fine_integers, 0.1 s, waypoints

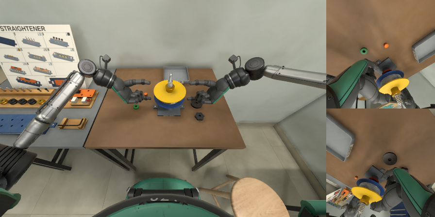R 486 -119 927, 0 100 -7, -1 -7 -100, 51, tips 15 1 125, 15 91 125, 6 44 74, -10 40 66, -21 39 60. L 488 66 929, 1 -100 -7, 1 -7 100, 52, tips 15 -1 124, 15 -92 125, 7 -44 74, -10 -40 66, -21 -39 59. Base. Head 0 45. Camera 142 0 1269, 60 0 -80, 0 -100 0
48608,-11890,92731,-16435,34,63,5117,1515,138,12460,1487,9130,12549,619,4379,7387,-962,3964,6552,-2136,3884,5974,48795,6571,92853,16419,146,44,5156,1487,-143,12396,1486,-9201,12550,654,-4397,7400,-967,-4033,6589,-2143,-3914,5941,0,0,0,17,7856

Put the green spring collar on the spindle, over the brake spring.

48559,-12224,92691,-16392,28,47,5164,1506,119,12457,1490,9202,12570,620,4380,7397,-963,3967,6560,-2072,3861,5943,48828,6981,92798,16468,143,81,5155,1479,-132,12394,1488,-9225,12542,656,-4398,7411,-971,-4026,6510,-2080,-3882,5955,-37,15,-1,-7,7731
